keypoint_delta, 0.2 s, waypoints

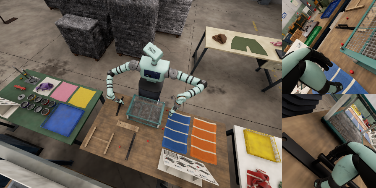R -229 1305 671, 0 100 0, 96 0 -27, 50, tips 12 8 104, 18 70 105, 3 71 105. L 327 1074 447, 0 100 0, 53 0 85, 40, tips 13 -13 105, 18 -66 105, 4 -65 105. Base. Camera 2125, 2 85 53, 100 -2 0

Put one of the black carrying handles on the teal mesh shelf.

R495499483502500496495501505t500500500i500501501m500500501 L500500499502500505497500497t500501500i500500500m500500500 B500500500
